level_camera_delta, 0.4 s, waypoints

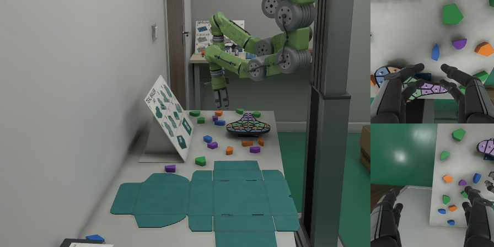R 157 547 2357, 0 100 0, -3 0 -100, 126, tips 18 -74 147, 18 74 147, -18 74 147, -18 -74 147. L 162 665 2112, 18 98 -2, 13 0 99, 32, tips 18 24 146, 18 -24 146, -18 -24 146, -18 24 146. Base. Camera 769, -1 34 94, 100 3 0

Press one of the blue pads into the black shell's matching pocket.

R500500500 L504549509500503495501t500500500i500500500m500500500r500500500 B500500500
